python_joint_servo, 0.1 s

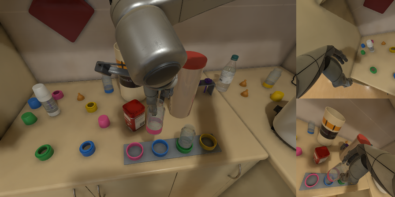R joints 118 49 -83 128 -90 97 -53, 421 -73 261, 0 -1 -100, 90 -44 0, 34, tips 14 24 134, 26 73 136, 7 75 135, -11 46 60. L joints 130 105 -81 129 -82 114 -92, 350 364 401, -1 0 -100, -71 -71 1, 59, tips 12 -13 134, 26 -89 135, 6 -89 135, -11 -43 71. Torso joints 741. Base. Head -8 42. Camera 137 -9 546, 73 -10 -67, -14 -99 0
right.servo_j([2.064, 0.849, -1.450, 2.233, -1.576, 1.696, -0.923])
right.gripper.move(0.034)
right.move_thumb(0.014, 0.024, 0.134)
right.move_index(0.026, 0.073, 0.136)
right.move_middle(0.007, 0.075, 0.135)
right.move_ring(-0.011, 0.046, 0.060)
left.servo_j([2.274, 1.828, -1.415, 2.252, -1.426, 1.997, -1.608])
left.gripper.move(0.059)
left.move_thumb(0.012, -0.013, 0.134)
left.move_index(0.026, -0.089, 0.135)
left.move_middle(0.006, -0.089, 0.135)
left.move_ring(-0.011, -0.043, 0.071)
torso.move(0.741)
base.move(0.000, 0.000, 0.000)
head.move(-0.137, 0.734)

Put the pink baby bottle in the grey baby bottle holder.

right.servo_j([2.049, 0.667, -1.484, 2.136, -1.571, 1.723, -0.746])
right.gripper.move(0.019)
right.move_thumb(0.016, 0.043, 0.129)
right.move_index(0.024, 0.062, 0.133)
right.move_middle(0.006, 0.065, 0.131)
left.servo_j([2.275, 1.826, -1.414, 2.251, -1.423, 1.996, -1.606])
left.gripper.move(0.060)
head.move(-0.135, 0.731)
